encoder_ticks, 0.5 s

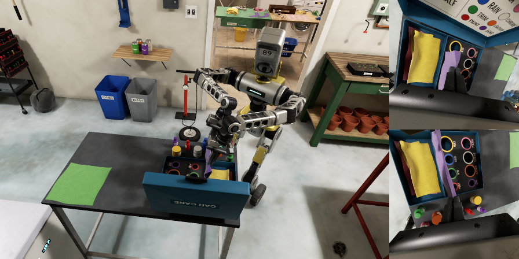R joints 110 6 -98 74 -93 90 -151, 540 -10 231, 37 -15 -92, 54 -77 35, 2. L joints 108 9 -109 44 -71 69 71, 664 81 230, 38 -15 -91, 54 -76 35, 2. Torso joints 380. Base. Camera 1289 456 1040, -61 -46 -65, -63 78 4
3300,2121,936,2893,988,3070,331,2,3281,2153,808,2550,1243,2831,2856,2,380,0,0,2048

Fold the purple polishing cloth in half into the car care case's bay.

3277,2153,896,2947,888,2981,368,0,3251,2126,775,2548,1177,2718,2909,0,380,0,0,2048
